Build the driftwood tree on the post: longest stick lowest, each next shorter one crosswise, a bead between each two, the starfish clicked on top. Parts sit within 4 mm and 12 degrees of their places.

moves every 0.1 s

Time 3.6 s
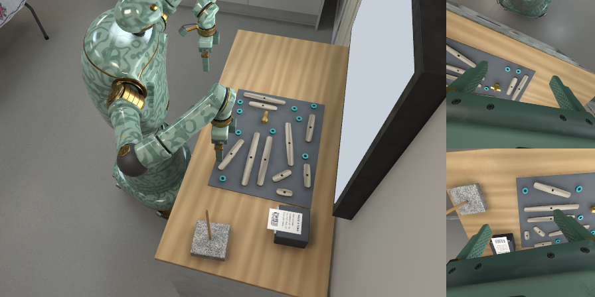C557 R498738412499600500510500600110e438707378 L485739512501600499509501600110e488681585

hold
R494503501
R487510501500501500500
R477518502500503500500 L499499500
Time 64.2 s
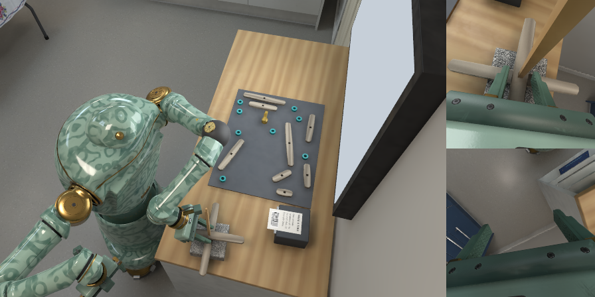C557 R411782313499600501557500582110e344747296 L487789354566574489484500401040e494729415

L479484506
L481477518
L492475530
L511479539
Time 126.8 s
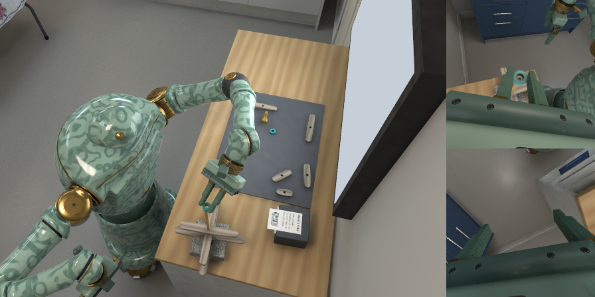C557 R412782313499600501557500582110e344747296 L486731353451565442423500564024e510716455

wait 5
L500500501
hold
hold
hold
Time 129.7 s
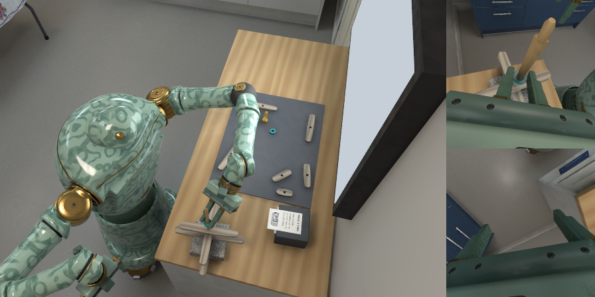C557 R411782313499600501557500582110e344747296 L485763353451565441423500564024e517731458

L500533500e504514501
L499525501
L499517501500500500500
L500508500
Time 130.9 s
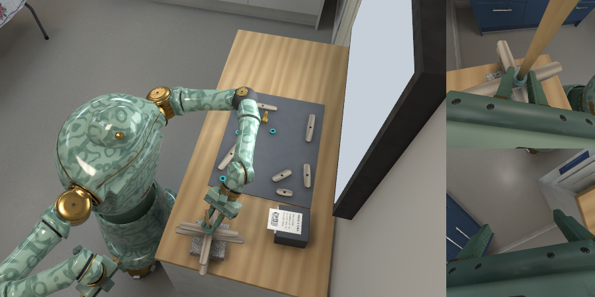C557 R411782313499600501557500582110e344747296 L486773353451564441423500564024e518736458

hold
hold
hold
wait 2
L506492509
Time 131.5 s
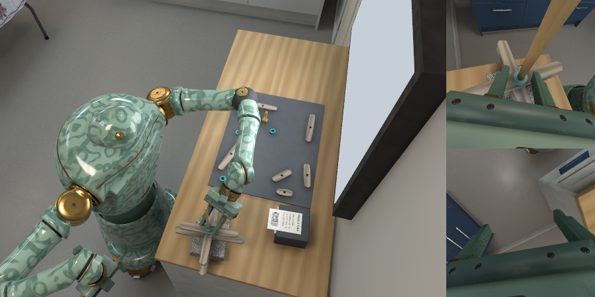C557 R411782313499600501557500582110e344747296 L486773353451564441423500564040e518736458

L513484520
L519482532
L519486540
L516495547501499499500
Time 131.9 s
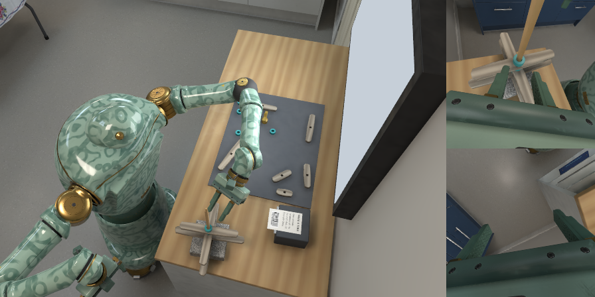C557 R411782313499600501557500582110e344747296 L492768363451564441423500564040e519735470

L512504551502498499500
L509509553503498499500e492501550
L508511553503499498500
L507512553503499498500
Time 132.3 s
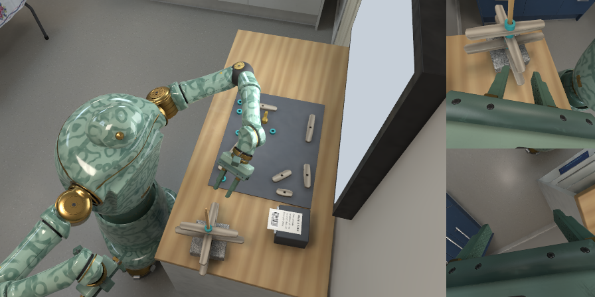C557 R412782313499600501557500582110e344747296 L497769384454567441421500561040e516736491

L507513553503499498500
L507512553503498499500
L508512553503498499500
L508512553503499498500
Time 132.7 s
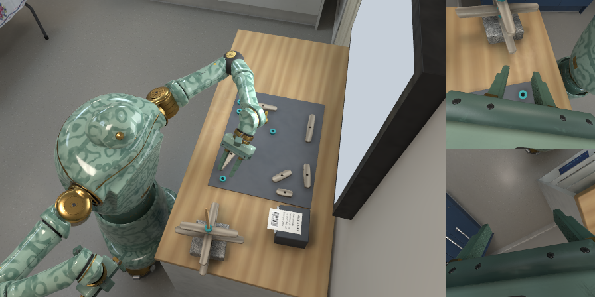C557 R411782313499600501557500582110e344747296 L501775409458570442419500559040e508742511

L507513553503499498500
L507513553503499499500
L508514552503498499500
L507519547
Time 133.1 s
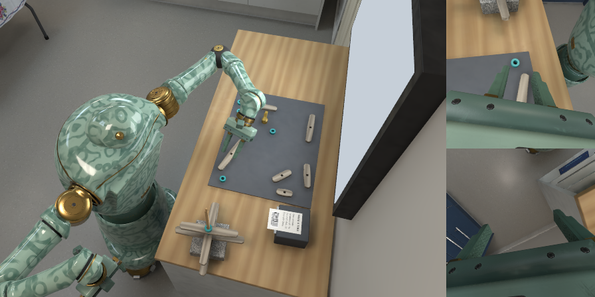C557 R411782313499600501557500582110e344747296 L505781431461573443418500557040e495749527

L505524539502499499500
L503526525
L501523513502500499500
L500514505
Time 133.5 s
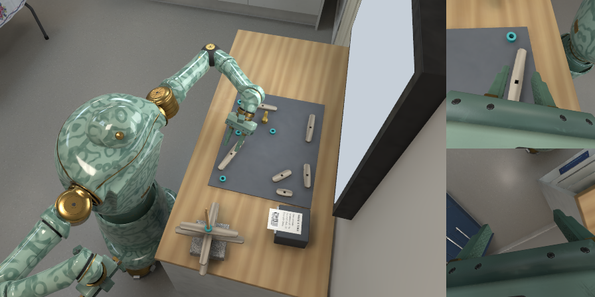C557 R411782313499600501557500582110e344747296 L506791443463574444417500556040e487753534

hold
hold
hold
hold
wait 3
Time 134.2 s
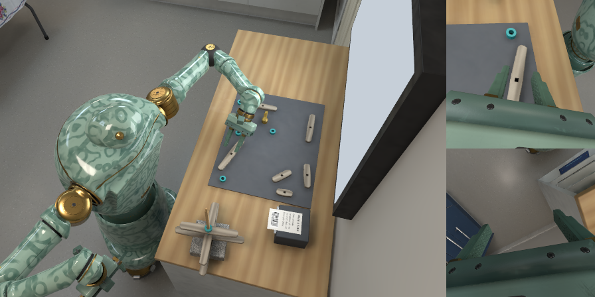C557 R411782313499600501557500582110e344747296 L506792443463574445417500556040e487753534

L500513500
L500526500
L500529501
L500522501
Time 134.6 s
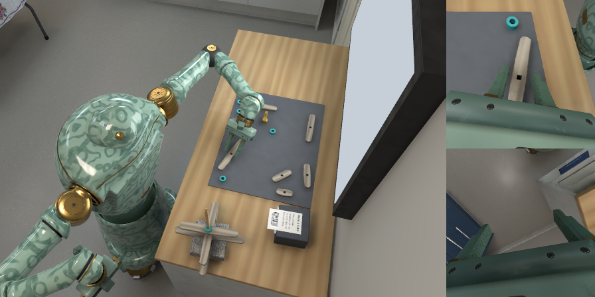C557 R412782313499600501557500582110e344747296 L507802443463574445417500556040e487754534

L499512501
L499504500
hold
hold
L500499500500500500460
